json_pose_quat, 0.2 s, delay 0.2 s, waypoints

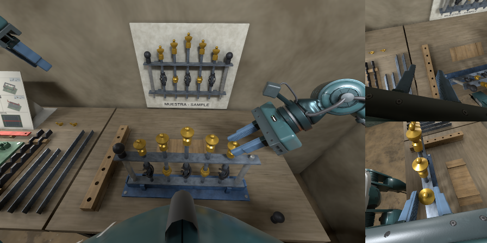R 337 -135 273, 2 71 -71, 100 -3 0, 32. L 487 375 424, 39 -18 -90, -45 -89 -1, 44. Base. Head 0 43. Camera 112 0 567, 73 0 -69, 0 -100 0
{"right": {"position": [0.337, -0.135, 0.273], "rotation": [0.267, -0.662, -0.645, -0.275], "gripper": 0.032}, "left": {"position": [0.487, 0.375, 0.424], "rotation": [0.046, 0.949, -0.226, 0.216], "gripper": 0.044}, "base": [0.000, 0.000, 0.000], "head": [-0.002, 0.755]}

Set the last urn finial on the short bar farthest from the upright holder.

{"right": {"position": [0.336, -0.136, 0.273], "rotation": [0.267, -0.662, -0.644, -0.275], "gripper": 0.000}, "left": {"position": [0.486, 0.375, 0.424], "rotation": [0.045, 0.948, -0.228, 0.216]}, "base": [0.000, -0.001, 0.000]}
